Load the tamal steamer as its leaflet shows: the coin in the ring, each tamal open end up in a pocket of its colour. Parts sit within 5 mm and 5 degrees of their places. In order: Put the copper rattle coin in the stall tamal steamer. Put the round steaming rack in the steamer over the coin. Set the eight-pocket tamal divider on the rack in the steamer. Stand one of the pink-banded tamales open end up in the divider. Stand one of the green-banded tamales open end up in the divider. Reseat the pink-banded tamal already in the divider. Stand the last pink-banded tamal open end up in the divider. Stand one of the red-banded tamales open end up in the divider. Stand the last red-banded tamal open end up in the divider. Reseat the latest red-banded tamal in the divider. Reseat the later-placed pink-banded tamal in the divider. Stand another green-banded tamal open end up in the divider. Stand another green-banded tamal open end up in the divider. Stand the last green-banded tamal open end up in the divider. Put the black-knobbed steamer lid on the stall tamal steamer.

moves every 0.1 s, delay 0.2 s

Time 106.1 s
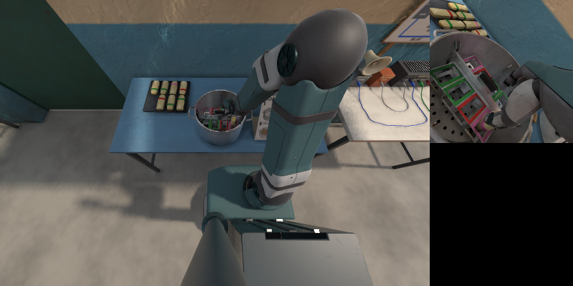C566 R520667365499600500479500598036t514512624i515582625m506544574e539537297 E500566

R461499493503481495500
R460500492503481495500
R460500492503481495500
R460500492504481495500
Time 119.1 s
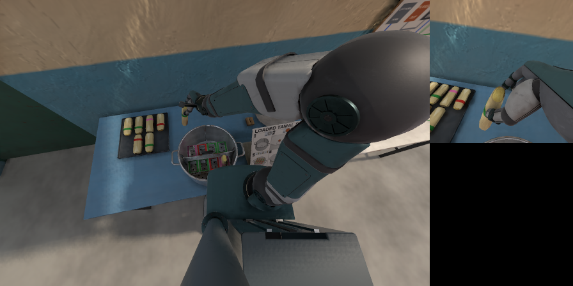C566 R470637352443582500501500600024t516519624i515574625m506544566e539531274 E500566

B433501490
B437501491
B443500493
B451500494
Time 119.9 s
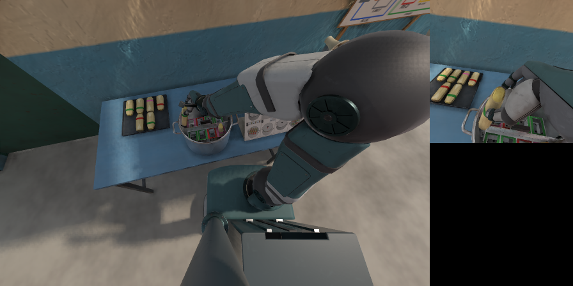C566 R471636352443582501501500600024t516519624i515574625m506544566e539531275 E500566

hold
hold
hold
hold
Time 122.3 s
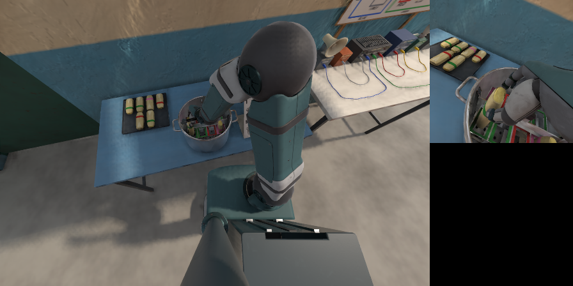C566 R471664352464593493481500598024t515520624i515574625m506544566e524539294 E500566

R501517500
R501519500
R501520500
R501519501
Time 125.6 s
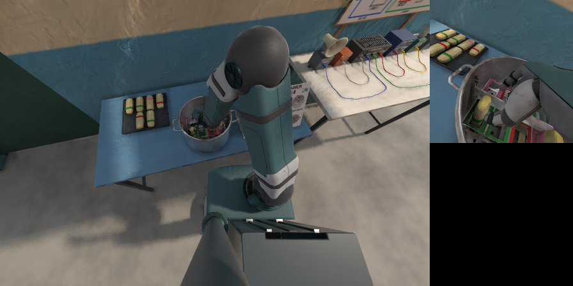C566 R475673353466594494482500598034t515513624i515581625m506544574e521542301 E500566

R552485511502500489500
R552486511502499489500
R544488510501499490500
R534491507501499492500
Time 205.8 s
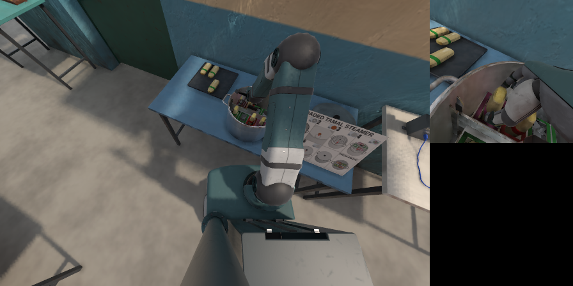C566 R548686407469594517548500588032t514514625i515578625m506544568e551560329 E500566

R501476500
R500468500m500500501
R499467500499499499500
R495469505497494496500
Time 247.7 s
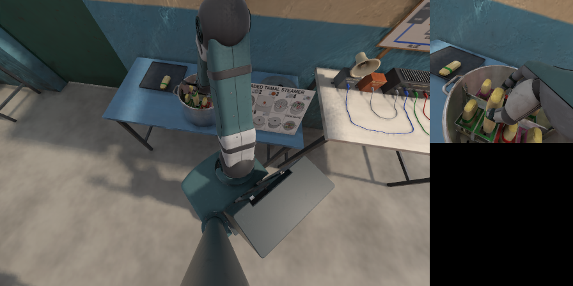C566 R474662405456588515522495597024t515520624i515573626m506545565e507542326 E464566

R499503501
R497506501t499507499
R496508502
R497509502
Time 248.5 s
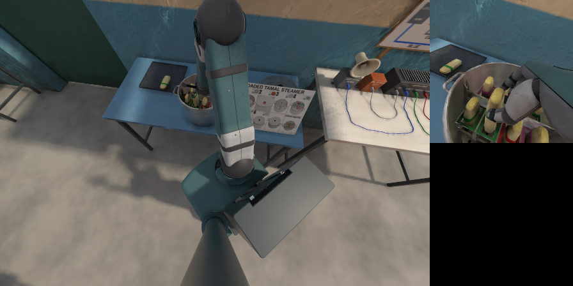C566 R472667406455588514522495597024t514520624i515573626m506545565e505545330 E464566

R502520500
R501520500
R501519500
R501517500t502507499
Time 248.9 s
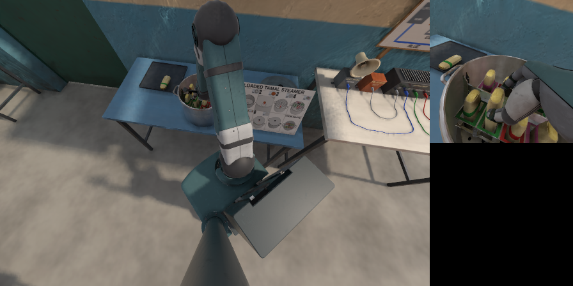C566 R472673406455588514522495597024t514520624i515573626m506545565e504550336 E464566

R501515500
R501512500
hold
hold
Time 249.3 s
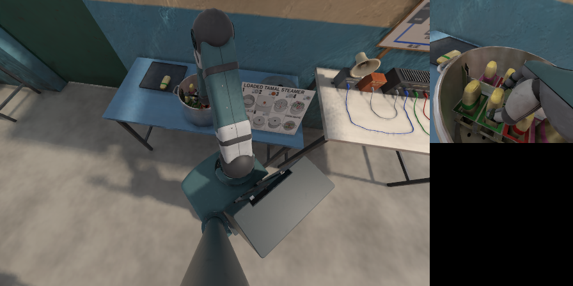C566 R473682406456588514522495597024t515520624i515573626m506545565e502556342 E464566

R500500500
R500500500
R500500500t501505499i501495499
R500500499t500502500i500498500
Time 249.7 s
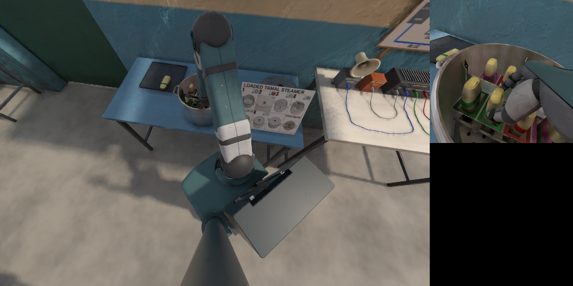C566 R473684406456588515522495597024t515520624i515573626m506545565e502557343 E464566

R499500498t500499500i500501500
R499499498t500497500i500503500
R499499498501500500500t500495500i500505500
Rt500497500
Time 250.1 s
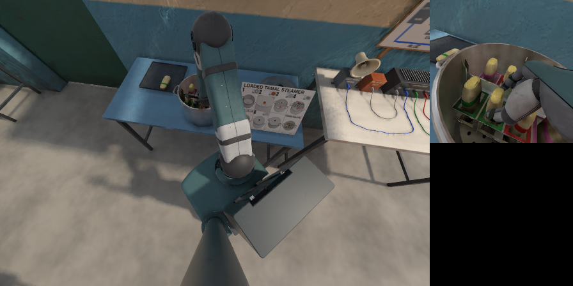C566 R473684406455588514522495597025t515519624i515574626m506545565e501557343 E464566

R500500500500500500500t500498500i500502500
hold
hold
R500487499t500496500i500504500m500499502
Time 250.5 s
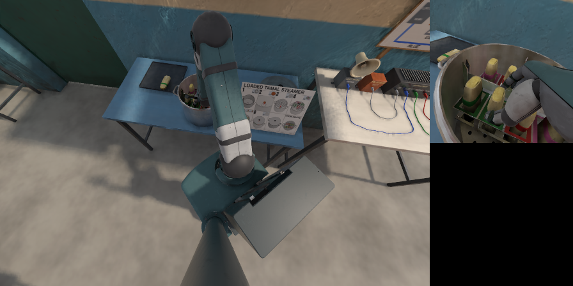C566 R473684406455588515522495597031t515516624i515579626m506545565e501557343 E464566

R499474498m500499505
R499466497m500500506
R495466497500498499500m500500506
R480468496499493497500
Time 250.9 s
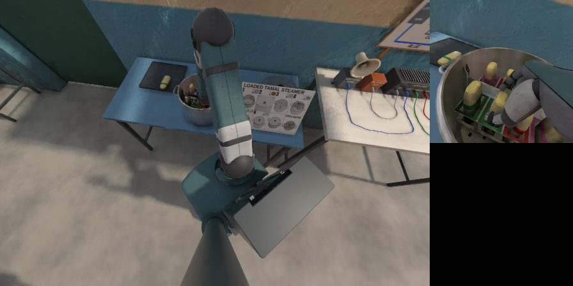C566 R473680405455588515522495597034t515513624i515581626m506544566e503553339 E464566

R465473494499487494500
R455481492499484492500m500500501
R451488491499483492500
R450493491499482492500
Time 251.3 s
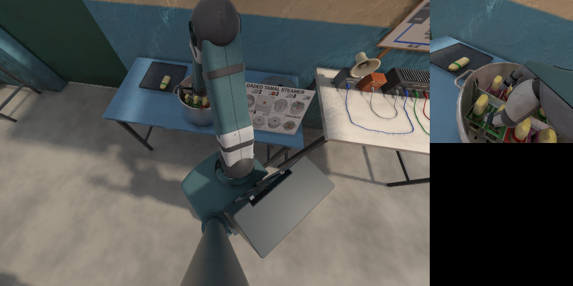C566 R465666404458590510512495599036t515512624i515583626m506544573e503545329 E464566

R450495491500482492500
R450497490501482493500
R450499488502482493500
R451499485502482493500
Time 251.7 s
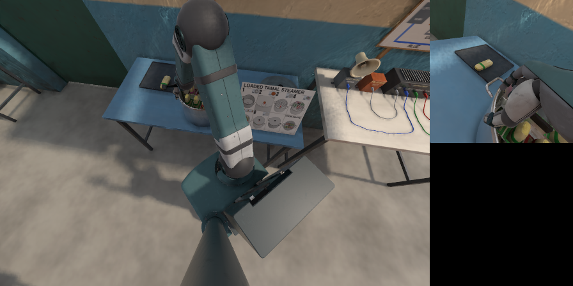C566 R446662400468595500486496599037t515511624i515583626m506544574e497545325 E464566

R453499482502482493500
R454499480503483494500
R455499478503483494500
R456500476503482494500
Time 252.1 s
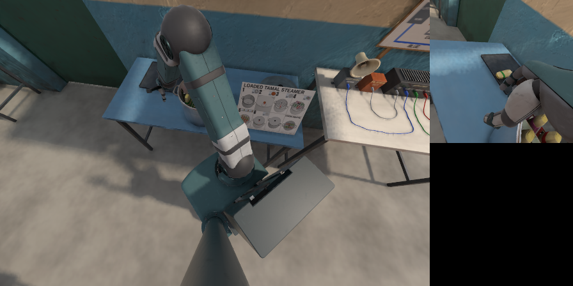C566 R427662394480598496460496592037t515511624i515583626m506544574e489547324 E464566

R456499474504482494500
R457500473504482495500
R458499472505482495500
R460500470505482495500
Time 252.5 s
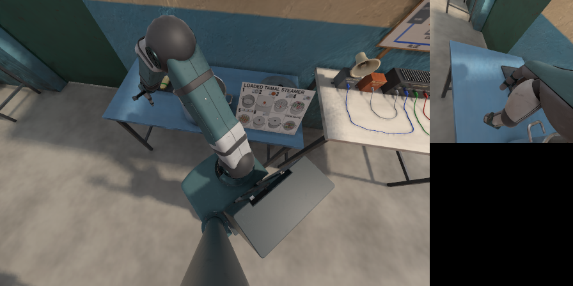C566 R409662385490599496438497578037t515511624i515583626m506544574e481550322 E464566

R461500468505482496500
R461500467505482496500
R462499465505482496500
R463499464506483497500
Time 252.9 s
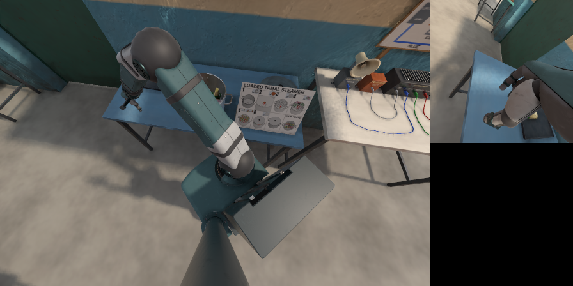C566 R393662374498600502419497559037t515511624i515583626m506544574e474553318 E464566

R464500462506482498500
R465500461507482498500
R466500459507482498500
R468500457507482498500
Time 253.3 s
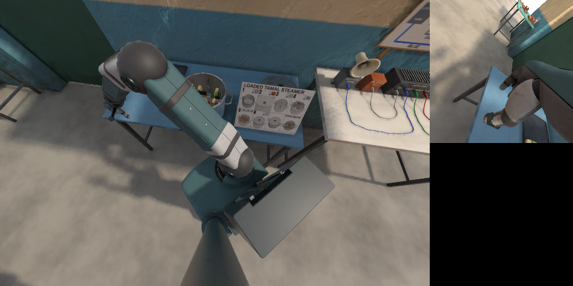C566 R380662362501600509408498539037t515511624i515583626m506544574e467556313 E464566

R469499456507482499500
R470500454507483499500
R471500452507483500500
R473500450507482500500
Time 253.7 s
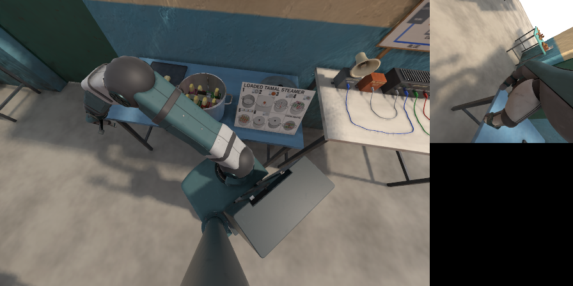C566 R364662343500598521401498510037t515511624i515583626m506544574e460559307 E464566

R476501448507482501500
R478503446507483501500
R480506445507483502500
R481511445507483502500
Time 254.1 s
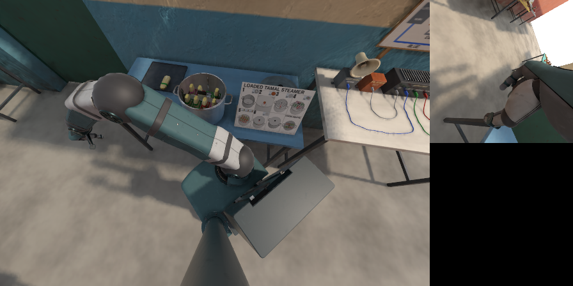C566 R353662324494595531401499484037t515511624i515583626m506544574e455562299 E464566

R482516446507484503500
R483523449506485503500
R484529453505487503500
R486537459505489502500
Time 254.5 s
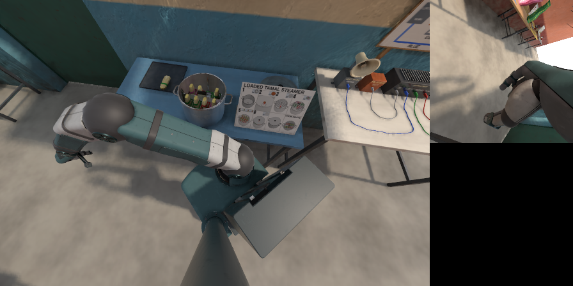C566 R345665305485592537407499463037t515511624i515583626m506544574e451567290 E464566

R489545465504490502500
R492550475503493502500
R495550483501496502500
R498543490501498501500
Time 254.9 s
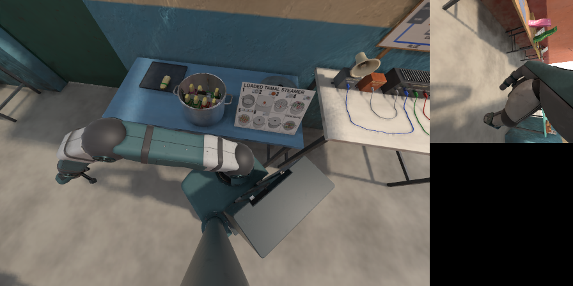C566 R338681285474588541416500445037t515511624i515583626m506544574e443579283 E464566

R500534495500499501500
R500518498
R501506499
hold
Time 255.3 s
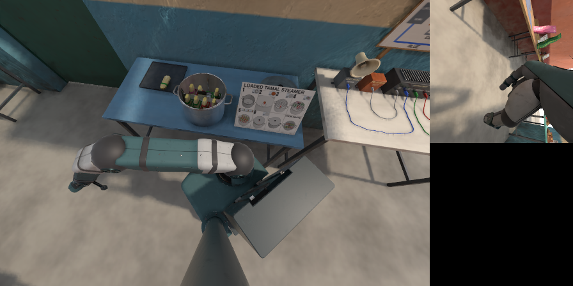C566 R336699281471587541419500442037t515511624i515583626m506544574e439592281 E464566

R500500500
hold
hold
B500500499
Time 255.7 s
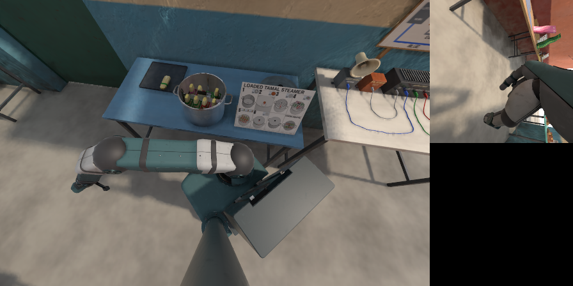C566 R336700280471587541419500442037t515511624i515583626m506544574e438593281 E464566

B500500492
B500500478
R501500502 B500500461
B500500447
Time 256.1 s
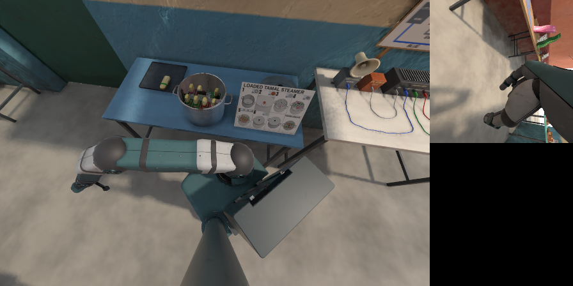C566 R336700280471587541419500442037t515511624i515583626m506544574e438594281 E464566

B500500436
R500500501 B500500429
B500500426
B500500428
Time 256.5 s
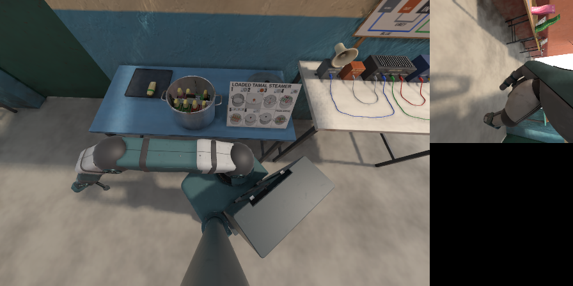C566 R336700281471586541418500442037t515511624i515583626m506544574e438593283 E464566

B500500433
B500500443
R500499499 B500500456
B500500470
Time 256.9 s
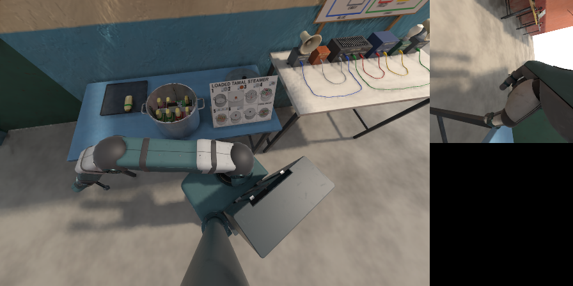C566 R336701281471587541418500442037t515511624i515583626m506544574e438594281 E464566

R500499499 B500500485
R500500499 B506500491
R500500499 B519500484
B534499469
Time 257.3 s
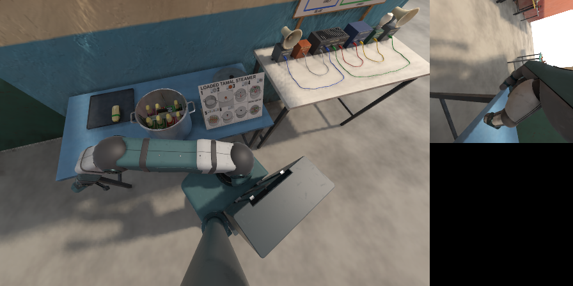C566 R336700280471587541418500442037t515511624i515583626m506544574e438593281 E464566

R499502505 B547498456
B556497448
B561497444
R500500501 B562497443
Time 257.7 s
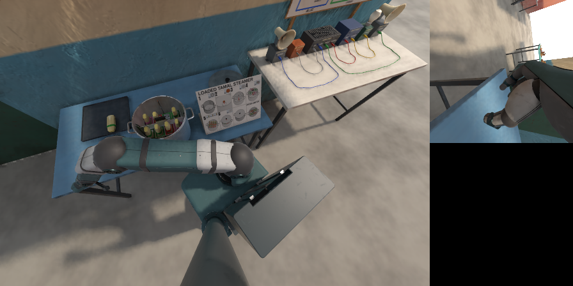C566 R336700281471586541418500442037t515511624i515583626m506544574e438593281 E464566

B560497445
B553498450
R501499499 B542498460
B529499473
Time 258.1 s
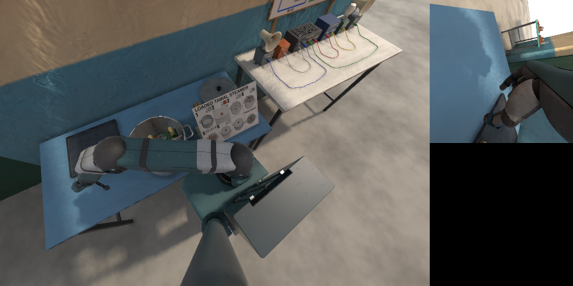C566 R336701281471587541418500442037t515511624i515583626m506544574e438593281 E464566

R501498498 B514500488
R501498497
hold
hold
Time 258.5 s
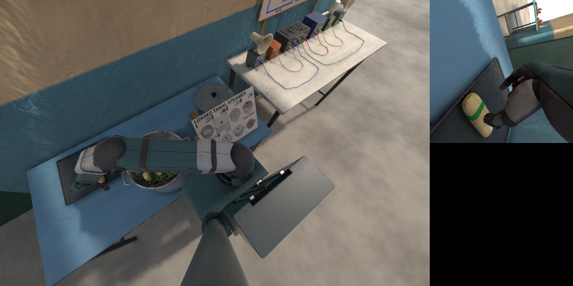C566 R336701280471587540418500442037t515511624i515583626m506544574e438594280 E464566

hold
hold
R500500500
hold
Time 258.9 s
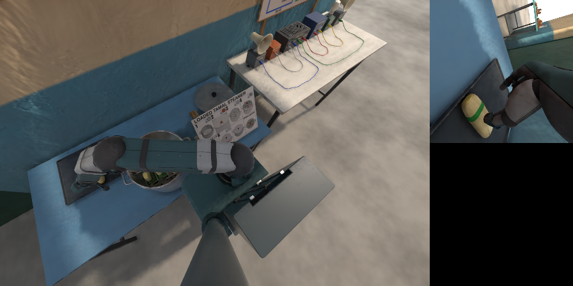C566 R336700280471587541419500442037t515511624i515583626m506544574e438593280 E464566

hold
hold
hold
R498512504
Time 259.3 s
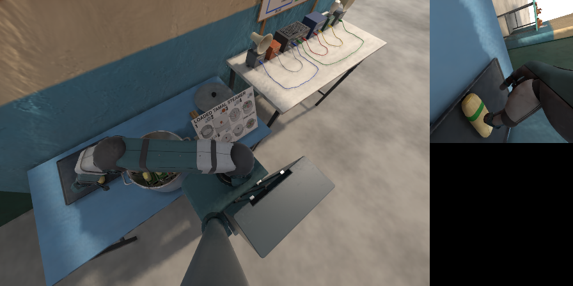C566 R336700280471587541418500442037t515511624i515583626m506544574e438594281 E464566

R495525507500501500500
R494530509
R494527508500501500500
R495522507500501500500
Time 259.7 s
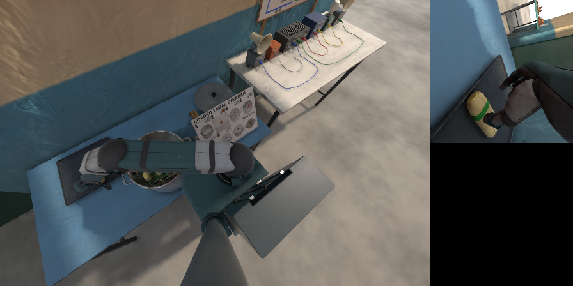C566 R335705282471587541418500443037t515511624i515583626m506544574e437598281 E464566

R496519506
R496518505
R497516505500501501500
R498510504
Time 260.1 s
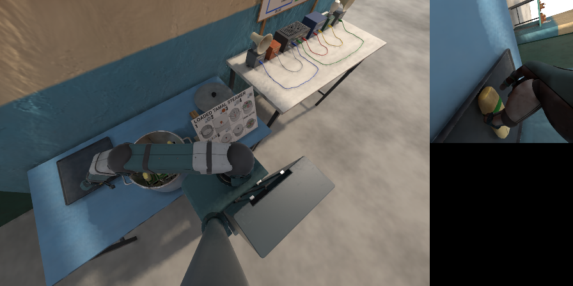C566 R333716285472587542417500444037t515511624i515583626m506544574e436609283 E464566

hold
R500500500500500500500
hold
Rt500505500i500496500
hold
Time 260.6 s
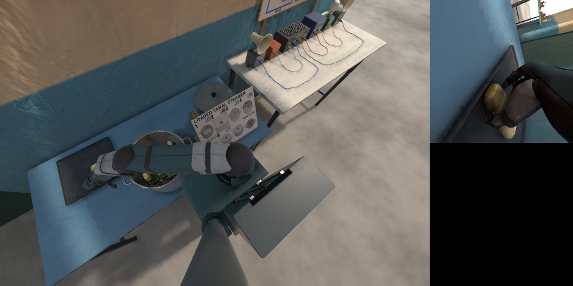C566 R332720286472587542417500445037t515511624i515583626m506544574e435615283 E464566

Ri500496500
Rt500504500i500494500
Ri500494500
Rt500504500i500493500
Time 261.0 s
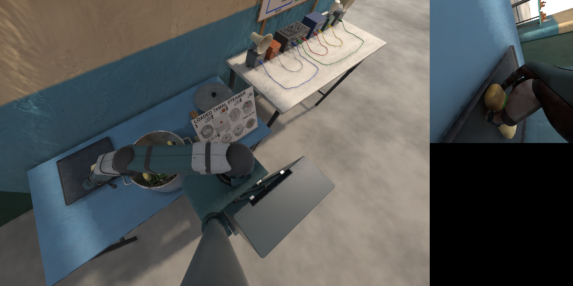C566 R332720286472587542417500445030t515516624i515578626m506544574e435615283 E464566

Rt500502499i501496499
Rt500506499i501493498m500500498
Ri501494499m500500497
R500499500t501507499m500500497
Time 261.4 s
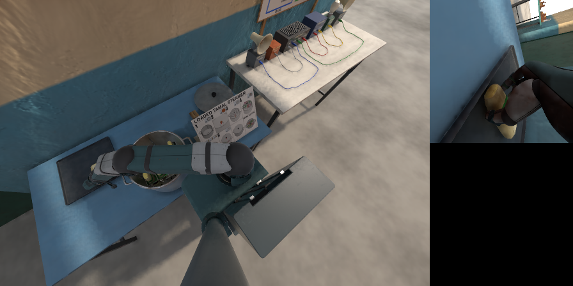C566 R332720286472587542417500445027t515517624i515574626m506544574e435615283 E464566

Rm500500497
Ri500494499m500500497
Rm500500497
R500497500
R498486502m500500497
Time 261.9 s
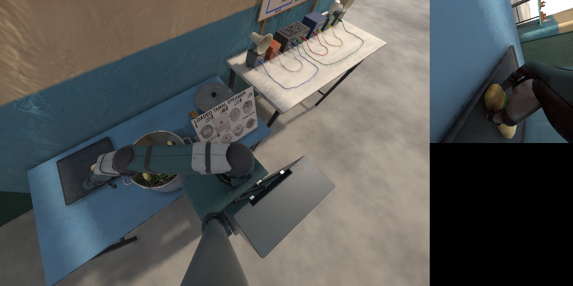C566 R332720286472587542417500445026t515518624i515575626m506544570e435615283 E464566

R496474505500501500500
R494467509
R492467512500502500500
R489469516500502500500
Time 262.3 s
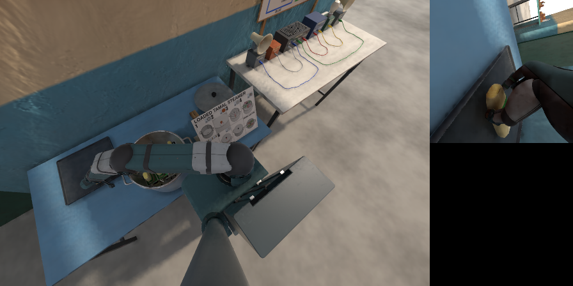C566 R331715287472587542417500445026t516518624i515574625m507544566e436611284 E464566

R487471520500503500500
R485474523500503500500
R486476524500504500500
R493475522499504499500
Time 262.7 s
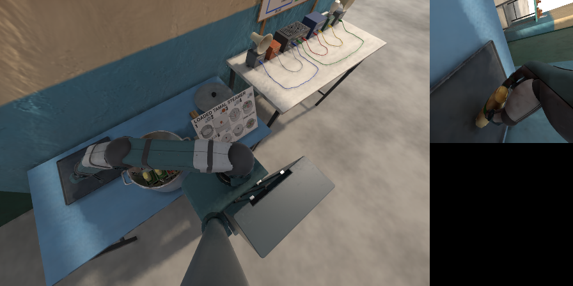C566 R327702293474586543415500448026t516518624i515574625m507544565e436604286 E464566

R502472520497506498500
R518474520494509497500t499506499i501494499m500501500
R530476523491513496500
R536479523490515495500
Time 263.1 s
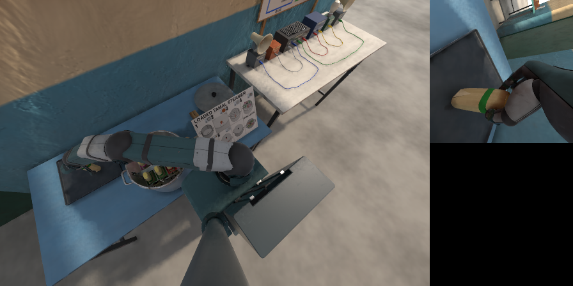C566 R324691302478588542412500453026t516518624i515574625m507544565e437601290 E464566

R536480522490515495500
R535481522490516496500
R534482522490516497500
R533483521490517497500
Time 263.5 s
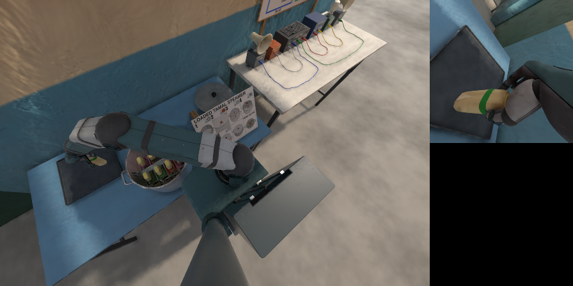C566 R337683311490594533404500471026t515518624i515574625m506545565e442583294 E464566

R532483520490517497500
R531483520490517498500
R531484520491517499500
R530484520491517500500
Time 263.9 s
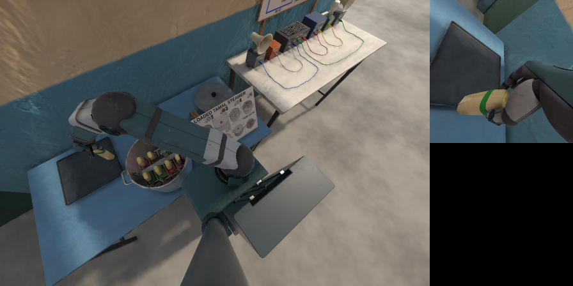C566 R351676318500598520400501495026t515518624i515574625m506545565e450570298 E464566

R530485519491517500500
R529485518492516501500
R529485518492516501500
R529485518492517502500
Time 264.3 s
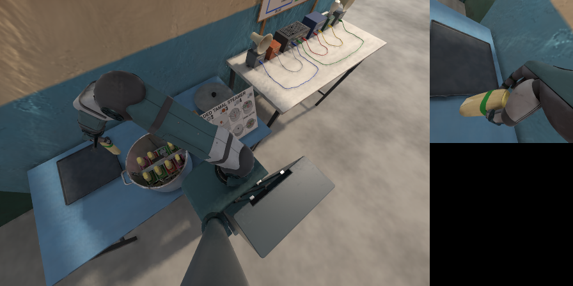C566 R364669325503600506402501519026t515518624i515574625m506545565e458560301 E464566

R529486518492517502500
R529486518492517502500
R528486518492517503500
R529486518493517504500
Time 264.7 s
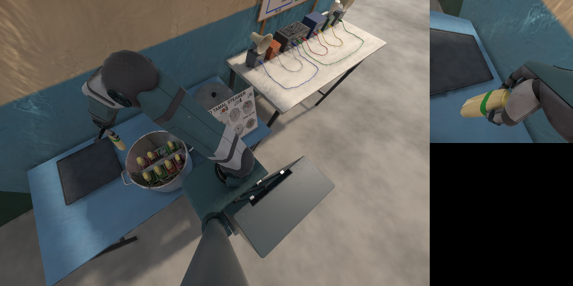C566 R376663332499600494409502542026t515518624i515574625m506545565e466552303 E464566

R529486517493517504500
R530486517493517504500
R530486517494517505500
R530486517494516506500
